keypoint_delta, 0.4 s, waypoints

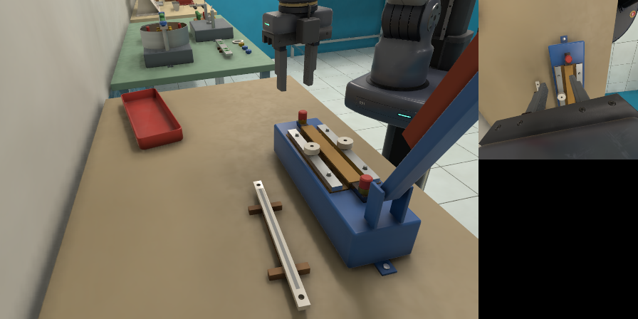R 92 213 595, 0 100 1, 93 -1 38, 45. Base. Camera 399, -3 54 84, 100 5 0

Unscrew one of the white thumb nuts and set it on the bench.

R520518421496500533504500463 B500500500
